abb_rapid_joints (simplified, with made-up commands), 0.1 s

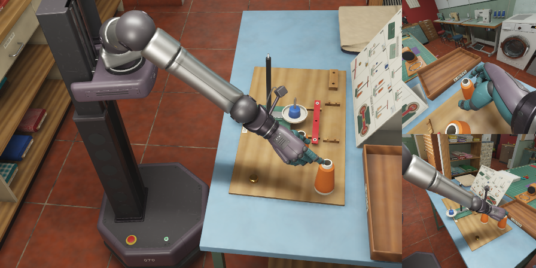R joints 63 57 35 88 13 -12 13, 638 -370 153, 66 26 -70, 38 -93 1, 45, tips 15 5 124, 15 88 126, 6 43 75, -10 40 66, -21 39 59. Torso joints 774. Base. Camera 465 -1248 1186, -10 68 -73, 99 3 -11
MoveAbsJ [63.0,57.0,34.8,87.6,13.1,-12.3,12.8], v10, fine, tool0;
g_MoveTo 45.1;
Set_thumb [15.1,5.4,124.5];
Set_index [14.9,87.9,125.7];
Set_middle [6.2,43.2,74.7];
Set_ring [-9.6,40.2,66.2];
Set_little [-20.8,38.9,59.2];
Set_torso [774.3];
Set_base [0.0,0.0,0.0];

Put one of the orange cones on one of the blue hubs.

MoveAbsJ [70.0,67.4,43.6,82.2,5.3,-13.6,13.2], v500, fine, tool0;
g_MoveTo 45.5;
Set_thumb [15.2,5.0,124.4];
Set_index [14.8,88.1,125.7];
Set_middle [6.2,43.2,74.9];
Set_ring [-9.7,40.3,66.4];
Set_little [-20.5,38.8,59.0];
